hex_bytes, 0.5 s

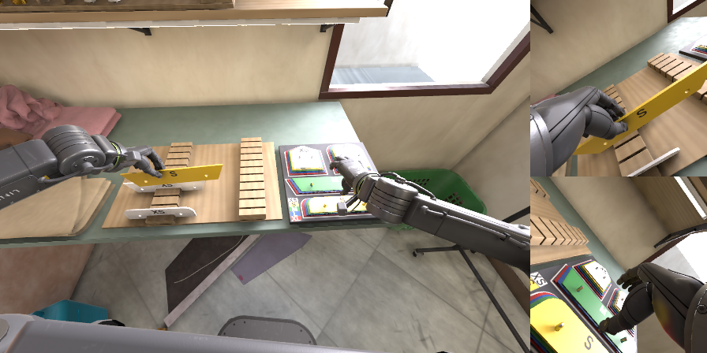R 204 457 358, 4 93 37, -23 -35 91, 65, tips 12 0 104, 17 78 106, 3 79 105, -10 79 102, -23 80 90. L -283 426 356, 25 97 -3, 6 -4 -100, 0, tips 13 -34 104, 21 -45 105, 5 -45 105, -8 -35 48, -18 -34 44. Base. Head 4 51. Camera 583, 0 78 63, 100 0 0

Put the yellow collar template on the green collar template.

95092872D49762F6BA2F5800800800800800800800800800800800800800800800D786AA9056DCAC582EFFF800800800800800800800800800800800800800800800800800800800800
